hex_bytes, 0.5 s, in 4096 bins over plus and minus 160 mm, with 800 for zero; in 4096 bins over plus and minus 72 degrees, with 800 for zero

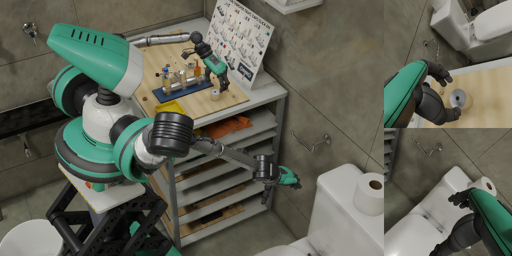R 233 1113 930, 0 100 0, 78 0 63, 96, tips 15 -12 123, 21 106 124, 4 106 125, -13 107 122, -28 104 102. L 61 1128 1523, 2 100 0, -79 1 62, 50, tips 15 -14 124, 24 -79 126, 6 -79 126, -10 -40 66, -22 -40 59. Base. Camera 2045, -2 67 75, 100 4 0

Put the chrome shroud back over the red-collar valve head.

8008008008008008000008008008008008008008008008008008008008008008007FD8189377FD8038047BB800800800800800800800800800800800800800800800800800800
